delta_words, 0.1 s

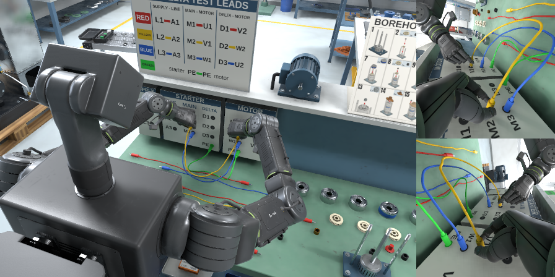R 126 724 959, 19 76 61, -95 0 30, 5, tips 14 27 105, 16 50 106, 6 38 53, -8 36 47, -19 35 43. L -53 724 1018, 19 78 59, -95 0 31, 4, tips 13 -27 105, 13 -51 106, 6 -38 52, -9 -36 47, -19 -35 43. Base. Camera 889, 1 61 79, 100 -2 0

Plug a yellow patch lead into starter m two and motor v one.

R left 2 down 2 near 6 tipaway 2 tipright 1 open 3t500499500i500501500m500500500r500500501l500500500 L left 2 down 2 near 5 tipaway 3 tipright 1 open 3t501503499i500499499m500500500r500500500l501500501 B500500500
